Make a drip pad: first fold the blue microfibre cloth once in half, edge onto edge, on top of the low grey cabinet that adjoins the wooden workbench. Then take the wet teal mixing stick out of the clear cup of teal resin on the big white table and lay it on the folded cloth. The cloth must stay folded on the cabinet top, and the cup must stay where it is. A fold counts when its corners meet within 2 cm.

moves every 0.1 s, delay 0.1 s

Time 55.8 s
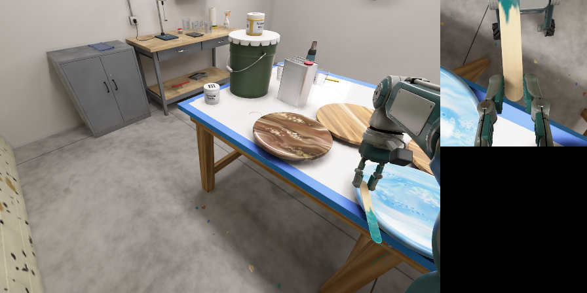C541 R581590321489593464404500529017

B535541534
B537545537
B539549540
B542552542
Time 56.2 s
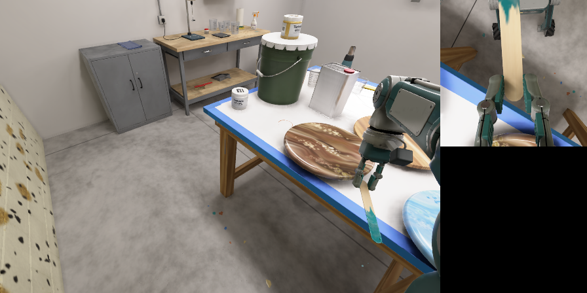C541 R581590321489593464404500529017

B543554543
B545556545
B545557546
B545557546
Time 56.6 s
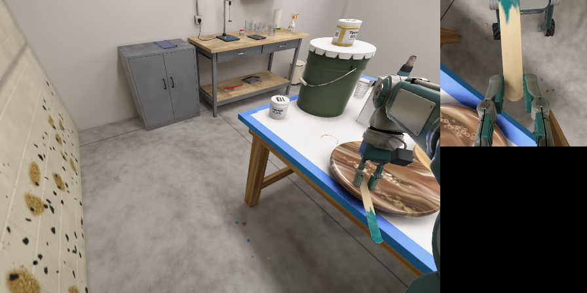C541 R581590320490593464404500529017

B545557546
B546557545
B545555544
B543553543
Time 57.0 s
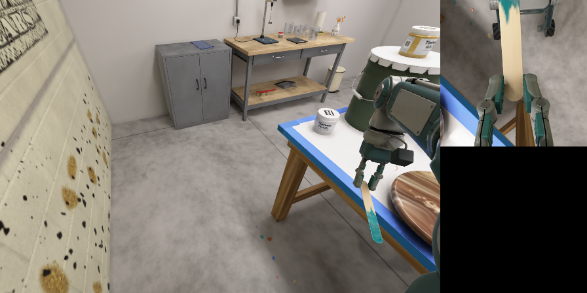C541 R581590320490593464404500529017

B541551542
B538548539
B536545537
B534542534
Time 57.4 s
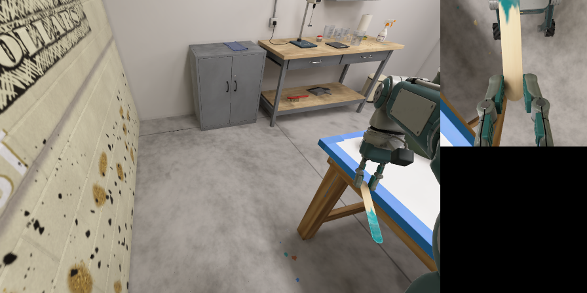C541 R581590320490593464404500529017

B531538531
B527533527
B523528523
B520523519
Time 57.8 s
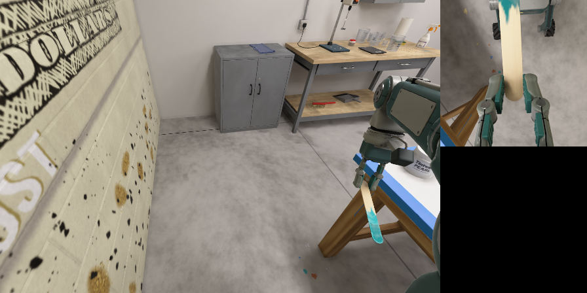C541 R582590320490593464404500529017

B515517514
B511512510
B506507506
B503503502
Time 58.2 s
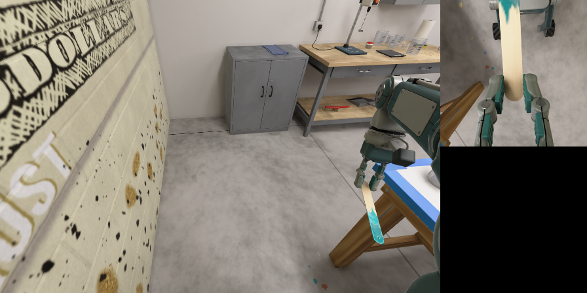C541 R582590320490593464404500529017

B504501500
B509503500
B516505501
B522507502
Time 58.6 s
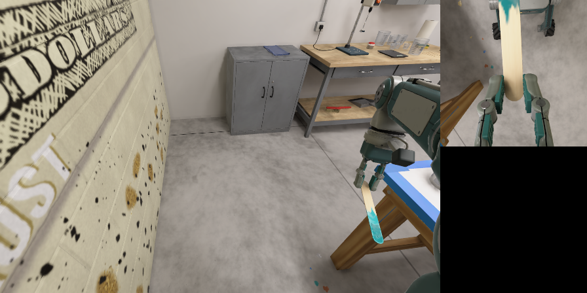C541 R582590320489593465404500529017

B527509502
B532510502
B537512502
B542513502
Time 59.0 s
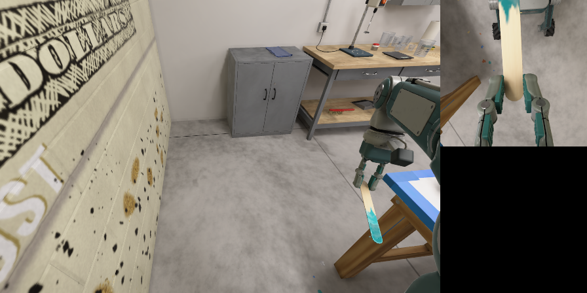C541 R581590320490593464404500529017

B546514502
B550515503
B554516503
B559518503
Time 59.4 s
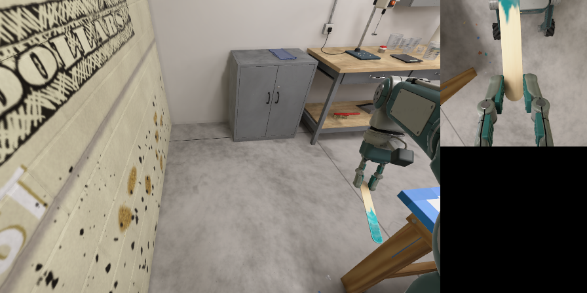C541 R581590320490593464404500529017

B561519504
B564520504
B566520504
B568521504
